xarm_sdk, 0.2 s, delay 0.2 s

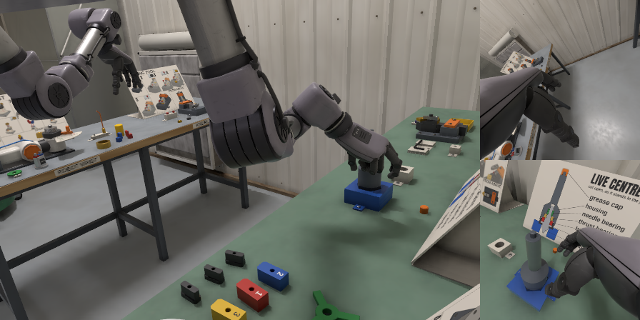R 422 -493 109, 38 -12 -92, -27 -96 1, 71, tips 15 4 125, 24 90 125, 5 90 125, -11 40 66, -27 38 60. L 573 245 294, 0 0 -100, -100 0 0, 96, tips 15 12 123, 26 -105 124, 5 -106 125, -16 -106 122, -40 -102 103. Base. Camera -405 -444 455, 88 30 -36, 29 -95 -8
right.set_servo_cartesian([422.0, -492.7, 109.2, 179.5, -23.5, -15.5])
right.set_gripper_position(627)
right.move_thumb(14.9, 3.8, 124.7)
right.move_index(24.4, 89.6, 125.2)
right.move_middle(5.0, 89.6, 125.5)
right.move_ring(-11.3, 39.8, 65.6)
right.move_little(-27.0, 37.6, 59.5)
left.set_servo_cartesian([573.5, 244.7, 293.6, 180.0, -0.1, -90.0])
left.set_gripper_position(850)
left.move_thumb(15.0, 12.0, 123.1)
left.move_index(25.9, -105.4, 124.4)
left.move_middle(5.0, -106.2, 125.3)
left.move_ring(-16.1, -106.3, 121.7)
left.move_little(-39.7, -102.0, 103.2)
base.move(0.0, 0.0, 0.0)

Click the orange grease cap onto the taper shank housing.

right.set_servo_cartesian([419.7, -532.0, 96.9, 179.5, -15.6, 11.3])
right.set_gripper_position(630)
right.move_thumb(14.6, 3.6, 124.7)
right.move_index(24.5, 90.1, 125.1)
right.move_middle(5.0, 89.7, 125.2)
right.move_ring(-11.4, 39.8, 65.7)
right.move_little(-27.3, 37.5, 58.9)
left.set_servo_cartesian([573.7, 244.4, 293.7, 180.0, 0.0, -90.0])
